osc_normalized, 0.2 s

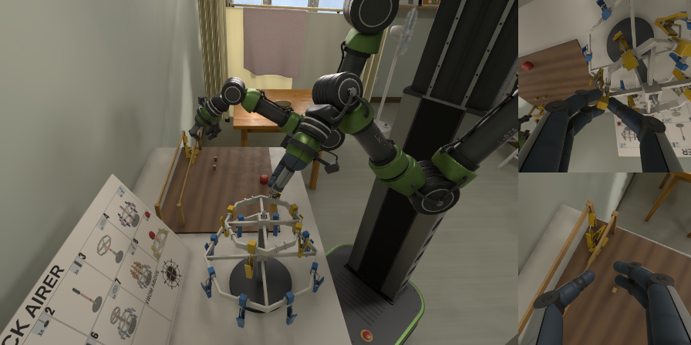R 410 -586 143, -6 -49 -87, -99 12 0, 26, tips 0 -22 146, 12 21 146, -12 21 147. L 506 -96 260, 22 -34 -91, 85 53 0, 2, tips 0 10 145, 12 -12 147, -12 -6 146. Base. Camera 869 262 662, -53 -61 -58, -77 64 3

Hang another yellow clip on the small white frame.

[-0.002, -0.091, -0.013, 0.206, -0.240, -0.216, 0.58, 0.000, 0.000, 0.000, 0.000, 0.000, 0.000, 0.000, 0.000, 0.000, 0.000, 0.000, 0.000, 0.000, 0.000, 0.000, 1.00, 0.000, 0.000, 0.000, 0.000, 0.000, 0.000, 0.000, 0.000, 0.000, 0.000, 0.000, 0.000]
